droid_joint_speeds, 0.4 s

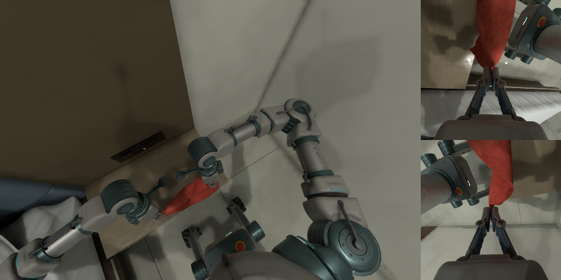R joints 108 33 -82 123 102 -95 16, 393 -73 641, -30 2 -95, 92 -26 -29, 3. L joints 116 47 -89 128 105 -91 12, 393 146 647, -29 -3 -96, -89 -34 29, 3. Torso joints 49. Base. Camera 336 -28 1284, 31 -18 -93, -51 -86 0

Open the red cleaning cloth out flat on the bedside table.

[-0.03, 0.11, 0.06, 0.22, 0.31, -0.04, -0.37, 1.00, -0.07, 0.24, 0.10, 0.32, 0.26, -0.09, -0.48, 1.00, 0.001, 0.000, 0.000, 0.000]
